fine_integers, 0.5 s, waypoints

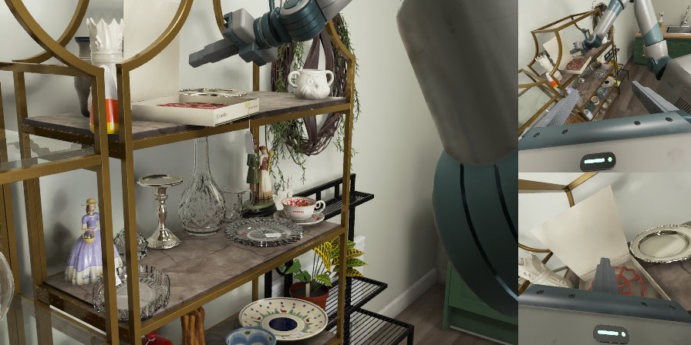R 616 -573 487, 78 -54 -32, -62 -58 -52, 0. L 452 36 626, -12 -87 -48, -99 16 -5, 128. Camera 633 686 541, -12 -97 -23, -99 12 1
61617,-57306,48695,21073,-14279,18170,0,45203,3591,62589,14068,-16966,8856,12800

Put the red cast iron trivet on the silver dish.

57680,-50938,46818,20844,-12951,16414,0,45352,3669,62537,14074,-16955,8834,12800
